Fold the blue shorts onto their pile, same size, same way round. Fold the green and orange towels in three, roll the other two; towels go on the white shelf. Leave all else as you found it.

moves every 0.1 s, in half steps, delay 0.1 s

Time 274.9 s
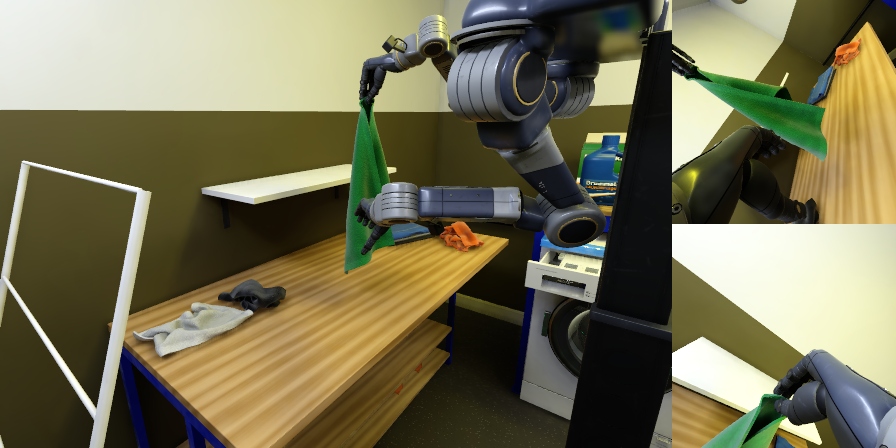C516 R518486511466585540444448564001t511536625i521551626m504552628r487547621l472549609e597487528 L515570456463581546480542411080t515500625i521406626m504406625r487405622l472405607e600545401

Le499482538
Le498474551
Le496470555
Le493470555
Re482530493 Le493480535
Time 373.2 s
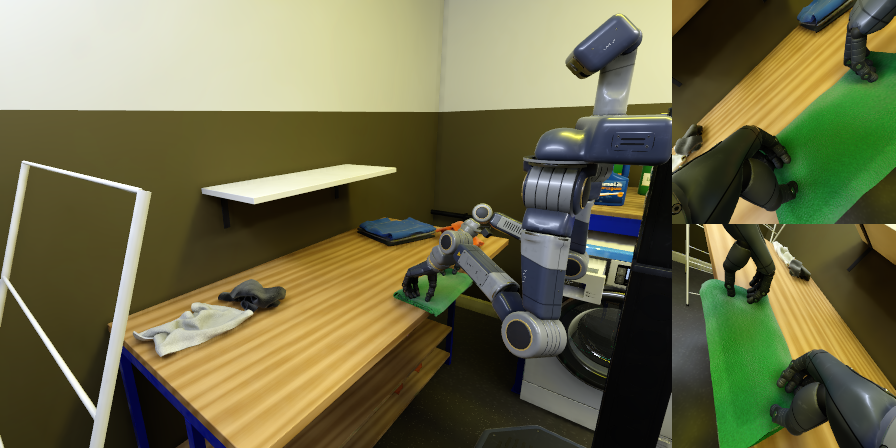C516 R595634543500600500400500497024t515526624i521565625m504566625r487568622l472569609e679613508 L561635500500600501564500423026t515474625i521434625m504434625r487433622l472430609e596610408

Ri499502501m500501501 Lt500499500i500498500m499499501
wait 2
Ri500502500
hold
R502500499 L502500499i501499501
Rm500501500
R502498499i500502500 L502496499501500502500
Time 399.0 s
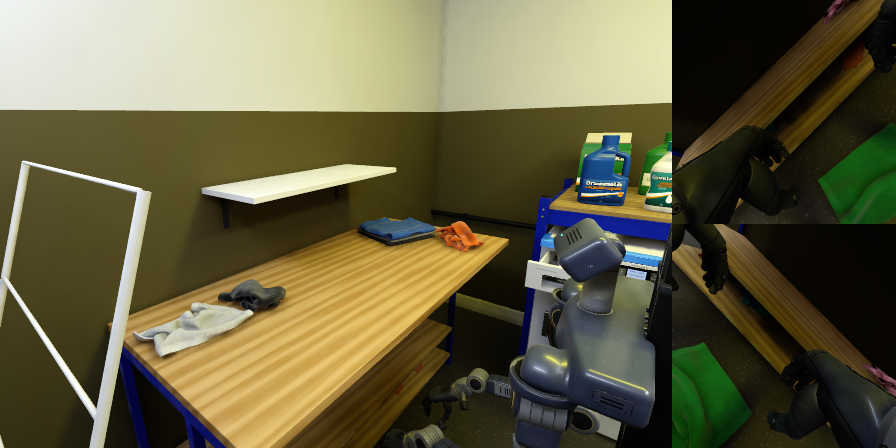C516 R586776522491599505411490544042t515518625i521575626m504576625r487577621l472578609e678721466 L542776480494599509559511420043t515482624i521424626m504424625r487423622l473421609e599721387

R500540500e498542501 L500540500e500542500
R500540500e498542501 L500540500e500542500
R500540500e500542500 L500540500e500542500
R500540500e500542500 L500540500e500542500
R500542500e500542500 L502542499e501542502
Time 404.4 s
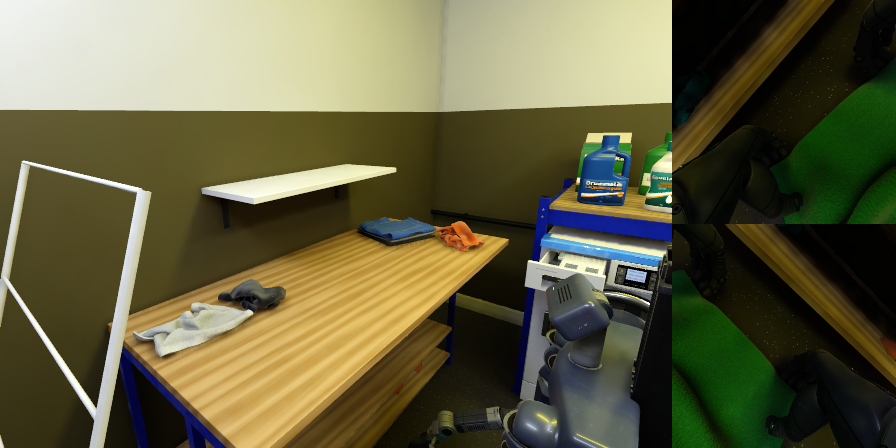C516 R577836528512599491420515558051t515514625i521580625m504580625r487580621l472582609e662753496 L536835493508599488557485419052t515488624i521421625m504420625r487420622l473418609e600748434

Rt500504500i500495500m500495500r500495500l500496500 Lt500495500m500505500r500506500l500505500
Rt500504500i500495500m500495500r500495500l500495500 Li500505500r500506500l500505500
Rt500504500m500495500r500495500 Lt500495500m500504500r500506500l500505500
Rt500505500i500496500m500495500r500495500l500495500 Lt500495500i500499500m500504500r500506500l500505500
Rt500505500i500496500m500495500r500495500l500495500 Lt500495500i500499500m500504500r500506500l500505500
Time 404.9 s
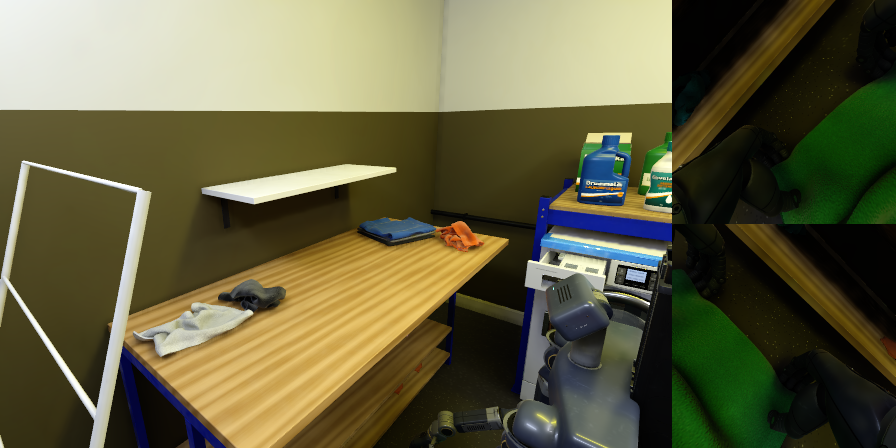C516 R577836528512599491420515558038t515520625i521574625m504572625r487572622l472575609e662753496 L536836493508599488557485419044t515484625i521424625m504427625r487430622l473426609e600748434

Rt500505500i500496500m500495500r500495500l500495500 Lt500494500m500504500r500506500l500505500
Rt500505500i500496500m500495500r500495500l500495500 Lt500494499m500504500r500506500l500505500
Rt500506499i500496500m500495500r500495500l500495500 Lt500493499m500504500r500506500l500505500
Rt500506499i500496500m500495500r500495500l500495500 Lm499504500r500506499l500505500
Rt500506500i500496500m500495500r500495500l500494500 Lt500495500m499504500r500506499l500505500
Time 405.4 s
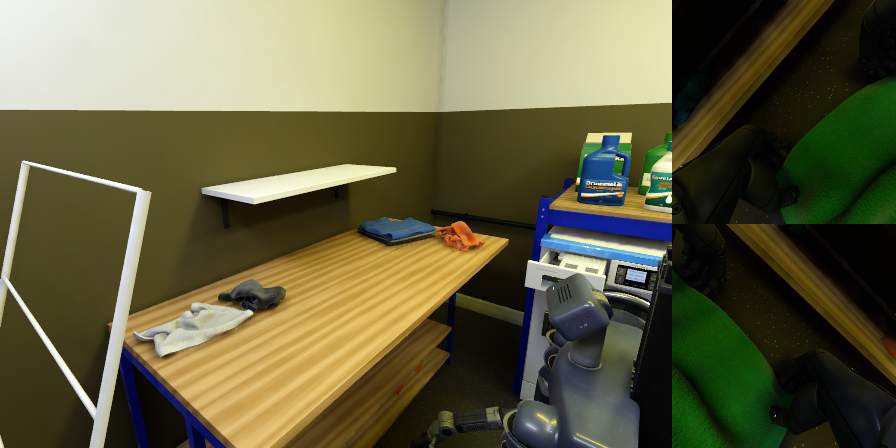C516 R577836528512599491420515558025t515526624i521569625m504564625r487564622l472567609e662753496 L536836493508599487557485419035t515478624i521423625m504434625r487439622l473435609e600748434

Ri500496500m500495500r500495500l500494500 Lt500495500m500504500r500506500l500505500
Rt500505500i500496500m500495500r500495500l501494500 Lt500495500m500505500l500505500
Rt500507499i500495500m500494499r500495500l501494500 Lt500494500m500505500r500505500l500505500
Rt500508499i500495500m500494499r500495500l500494500 Lt500493500m500505500r500506500l500505500
Rt500505499i500495500m500494499r500495500l500494500 Lt501493500m500505500r500506500l500505500
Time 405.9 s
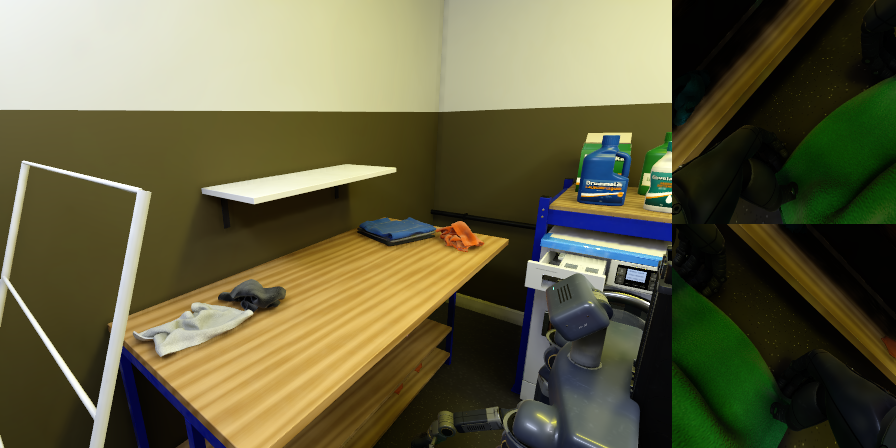C516 R577836528512599491420516558015t516530625i521563625m504557626r487556622l473557609e662753496 L536836492508599487557485419028t514474625i521423625m504441625r487448622l473443609e600748434

Rt499502499i500495500m500494500r500495500l500494500 Lt501492499m500505500l500505500
Ri500494500m500494499r500495500l500495500 Lt500491499m500505500l500505500
Ri500494500m500493499r500495500 Lt500496499m500505500l500504500
Ri500493500m500493499 Lm500506499l500503500
Ri500492499 Lm500506499
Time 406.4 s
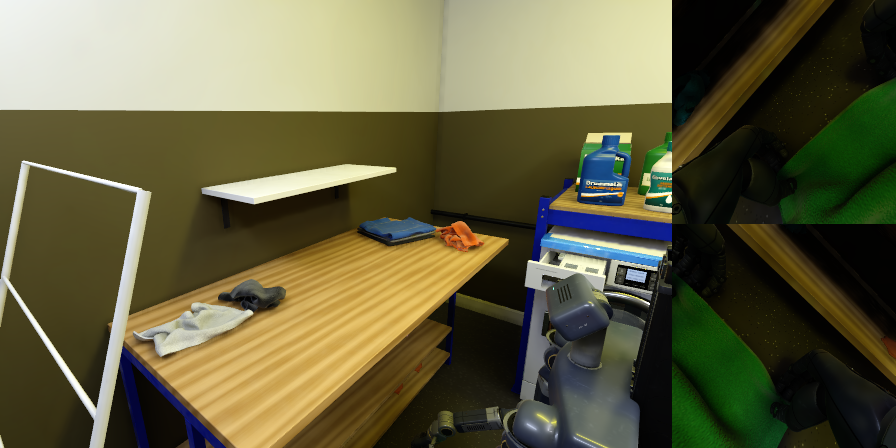C516 R577836528512599491420515558011t515529625i521557626m503552627r487548622l472550610e662753497 L536836492508599487557485419020t515470625i521423625m504447626r487452622l473450609e600748434

Ri500491498m501496498 Lt501491498i500502500m501502499r500489500l499495500
Rt500511498i499494498m501495498 Lt502479494i500509499m501504497l500488500
Rt501523494i498489496m501492496 Lt503469488i500515497m501507495
Rt503534487i498484492m501489494 Lt504468486i500515497m501510495l500495500
Rt503537485i498481491m502487493 L502502499m501513495r500501500
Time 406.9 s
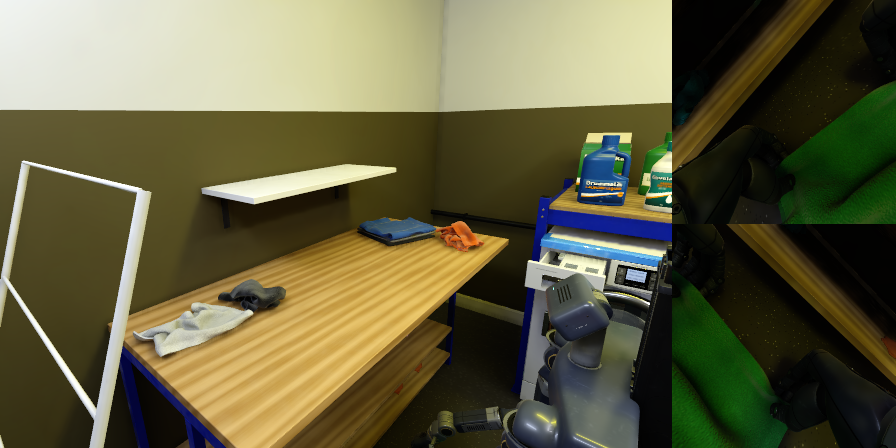C516 R577836528512599491420516558007t515530625i520552626m503550627r487547622l472549610e662753496 L536836492508599487556485419006t516461623i521434623m504446626r487442622l473440609e600748434

Rt504536485i499481491 Li499506499l500501500
Lt503474488m500514494r500502500l500502500
Lt503473488i500506499m500515494
Ri498480491m504488493 Lt503473487i500506498r500502500l500502500
Lt503472487i500507498m501516493l500502500
Rt504536485 Lr500502500
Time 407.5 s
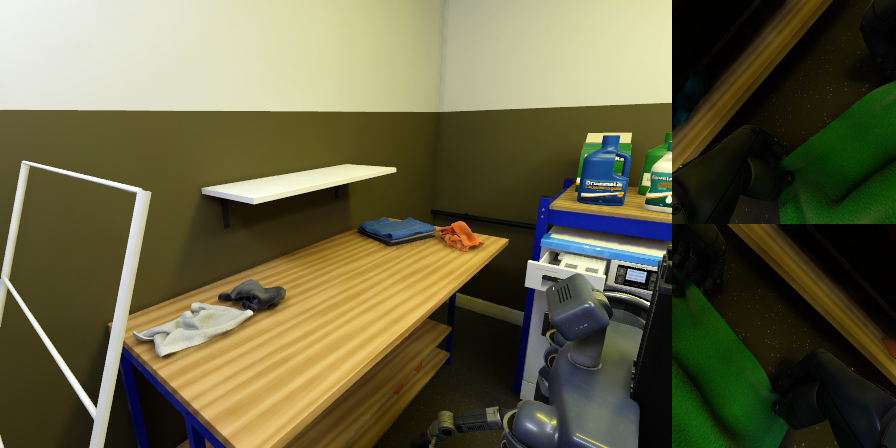C516 R577836528512599490420516558005t515531625i521552626m501550627r487547622l472549610e662753496 L536836492508599487556485419004t517460623i521437624m505446627r487445622l472443609e600748434

hold
hold
R503488500501500502500i498479491 L505492496t501472486i499507498e512500499
R503474498502500503500 L506478495503500500500e522504489
R506460495504500505500 L507460492505500504500m497517492e528510474
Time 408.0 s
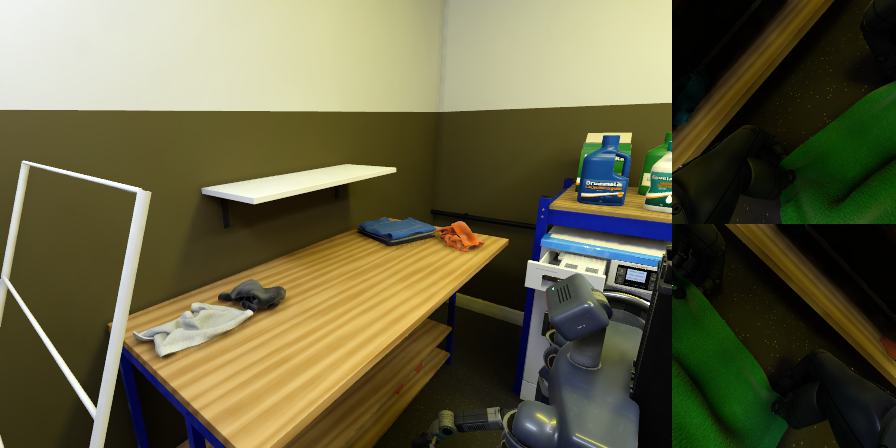C516 R577834528511599491420515558005t515531625i521552626m501550627r487547622l472549610e663754495 L537834492508599488556485419004t518460624i521437623m508445628r487446622l472444609e602748434

R507448492505498506500t504537484 L507448490506500505500e533514463
R510442490506496508500 L512442486508500504500l500501500
R512440489506496508500 L515442484508500504500
R515440486506496508500 L517440483509500506500
R518442484506494508500 L520442480509502506500
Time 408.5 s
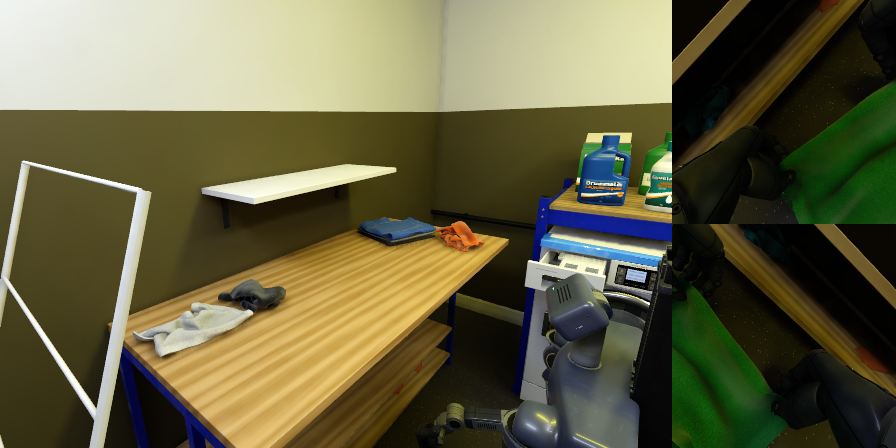C516 R580818525504600496417506556005t515531625i521552626m501550627r487548622l472549610e671756483 L540818488503600495557495418004t519460624i521437624m509445628r487446622l472444609e610753419

R520444483507494510500 L525444477509502506500
R521446482507494510500 L527444475510502507500
R523446481507492510500 L527444475510502507500
R525446479506492511500 L529446476509502506500t500472486
R525448479506494511500 L533448473509502506500
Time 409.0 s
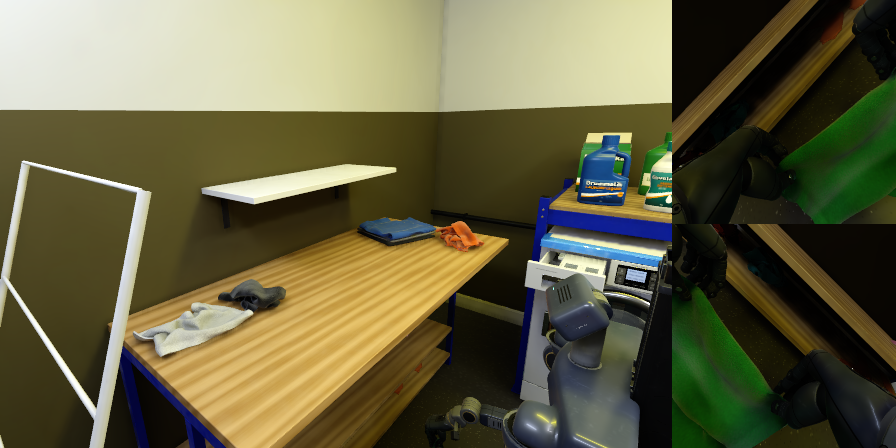C516 R586803520495600503414494550005t516532625i521552626m501551627r487548622l472549610e678754467 L547803482496600504555506417004t519459624i521437624m509445629r487446622l472444609e598755388

R526450478506494511500 L533450471511502504500
R525452477506490511500m504487493 L533452471511504504500e459470424
R527454475504490509500 L535454469509504506500e468470434
R528458477504490509500 L533458471508504504500
R526462478504490509500e520480460 L531462472508502504500
